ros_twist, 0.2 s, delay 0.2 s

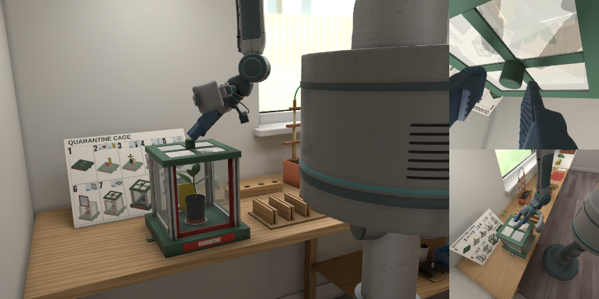R 374 405 304, 16 69 -71, -97 23 1, 41. Base. Camera -646 294 477, 98 3 -21, 2 -100 -3

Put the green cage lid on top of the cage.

twist: {linear: {x: -0.023, y: -0.083, z: 0.087}, angular: {x: 0.00, y: 0.00, z: 0.00}}
gripper: {position: 0.041}
cmd_vel: {linear: {x: 0.000, y: 0.000}, angular: {z: 0.00}}
